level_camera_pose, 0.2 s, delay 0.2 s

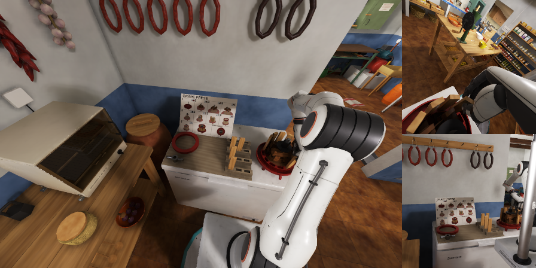R 522 601 413, 1 100 -1, 31 -1 -95, 8, tips 21 51 175, 34 80 178, 9 81 177, -15 61 80, -31 60 72. Base. Head 12 46. Camera 1637, 0 72 69, 100 0 0
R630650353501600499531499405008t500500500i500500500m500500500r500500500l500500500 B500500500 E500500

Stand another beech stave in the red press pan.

R630653353501600500531499405000t502520493i498488495m499491496l501500500
